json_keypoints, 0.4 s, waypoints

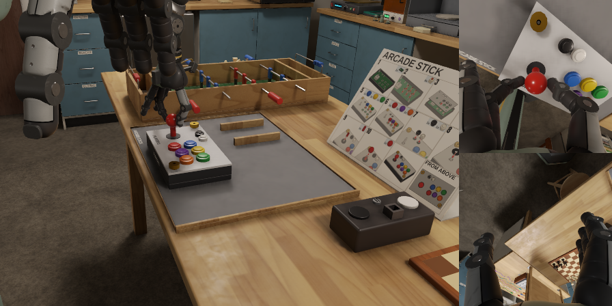R 493 -265 417, 0 0 -100, 0 100 0, 126, tips 0 -75 145, 23 74 147, 0 74 147, -23 74 147. L 281 420 108, 1 0 -100, 89 -46 1, 32, tips 0 26 145, 23 -89 140, 0 -23 146, -23 -87 141. Base. Camera 655 -545 507, -20 88 -44, 97 23 2
{"right": {"points": [492.9, -264.8, 537.4, 492.7, -337.9, 417.4, 492.7, -191.8, 417.3], "thumb": [0.0, -75.3, 145.1], "index": [23.0, 73.6, 146.7], "middle": [0.0, 73.6, 146.7], "ring": [-23.0, 73.6, 146.7]}, "left": {"points": [280.4, 419.8, 228.3, 304.3, 407.8, 108.5, 258.5, 431.4, 108.1], "thumb": [0.0, 26.2, 144.7], "index": [23.0, -89.1, 140.0], "middle": [0.0, -23.1, 146.2], "ring": [-23.0, -87.4, 141.0]}, "base": [0.0, 0.0, 0.000]}

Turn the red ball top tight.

{"right": {"points": [493.0, -265.6, 537.1, 492.9, -338.7, 417.1, 492.8, -192.6, 417.2]}, "left": {"points": [279.8, 419.7, 245.2, 313.5, 402.6, 125.5, 248.1, 436.4, 124.9], "thumb": [0.0, 39.1, 144.5], "index": [23.0, -97.6, 133.5], "middle": [0.0, -35.4, 146.3], "ring": [-23.0, -97.1, 133.4]}, "base": [-0.2, 0.2, 0.000]}
